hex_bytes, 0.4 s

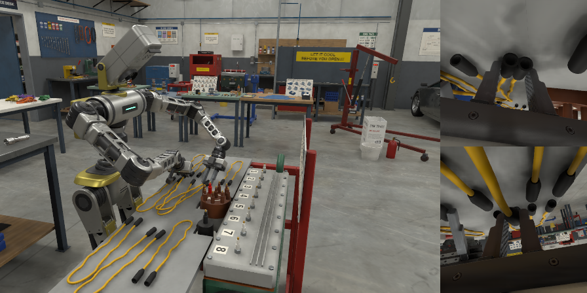R -160 565 1416, 17 66 73, -97 0 23, 16. L -51 592 1399, -36 77 -53, 83 0 -56, 33. Base. Camera 610, 0 28 96, 100 -2 0

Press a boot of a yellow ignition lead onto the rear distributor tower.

7AF7AE39E8567CF85CFF6800800800800800800BA2800800800
